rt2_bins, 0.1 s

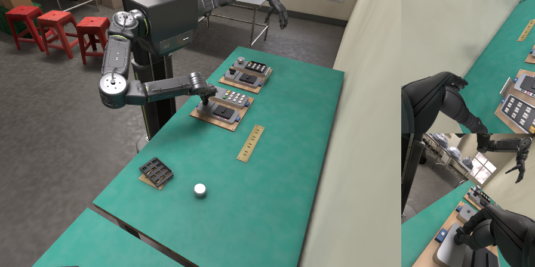R 351 -32 69, -8 12 -99, -28 95 14, 2, tips 15 30 104, 19 46 106, 7 43 104, -8 36 47, -18 35 43. L 328 465 264, 0 0 -100, -100 0 0, 81, tips 13 10 103, 18 -89 104, 3 -90 105, -11 -90 102, -24 -88 86. Base. Camera 985 -664 763, -50 48 -72, 69 73 0

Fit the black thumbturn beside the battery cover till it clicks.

0 128 129 128 127 128 135 255 128 128 128 128 128 128 128 128 128 128 128 128 128 128 128 128 128 128 128 128 128 0 128 128 128 128 128 128 128 128 128 128 128 128 128 128 128 128 128 128
